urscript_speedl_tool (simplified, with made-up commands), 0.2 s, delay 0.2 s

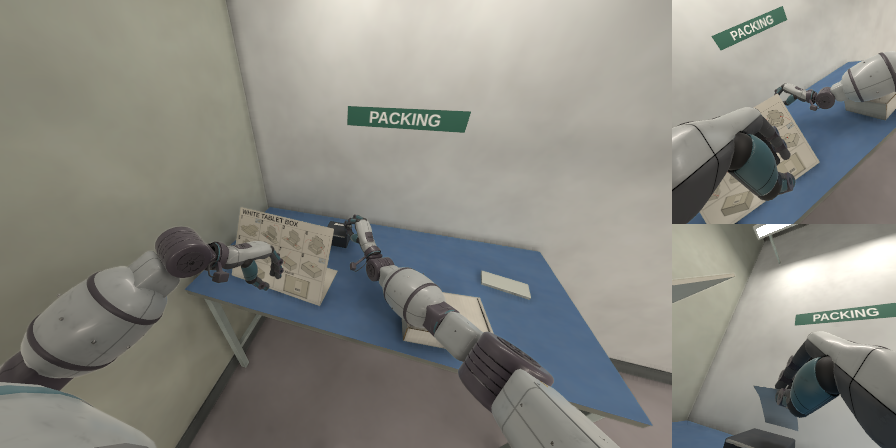R 52 579 796, -49 34 80, 13 -88 45, 0, tips 22 48 152, 29 63 154, 6 68 154. L -193 512 441, 20 98 5, -51 15 -85, 24, tips 21 -36 153, 30 -80 154, 6 -81 154. Base. Head 17 36. Camera 1551, 0 58 81, 100 0 0

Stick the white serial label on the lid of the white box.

right: speedl(in_tool([-0.023, -0.033, -0.202, 0.03, 0.02, -0.01]), a=5)
right: rq_move(255)
right: set_thumb([0.000, 0.000, 0.000])
right: set_index([0.000, 0.000, 0.000])
right: set_middle([0.000, 0.000, 0.000])
left: speedl(in_tool([0.000, 0.000, 0.000, 0.00, 0.00, 0.00]), a=5)
left: rq_move(204)
left: set_thumb([0.000, 0.000, 0.000])
left: set_index([0.000, 0.000, 0.000])
left: set_middle([0.000, 0.000, 0.000])
set_base([0.000, 0.000, 0.00])
set_head([0.00, 0.00])
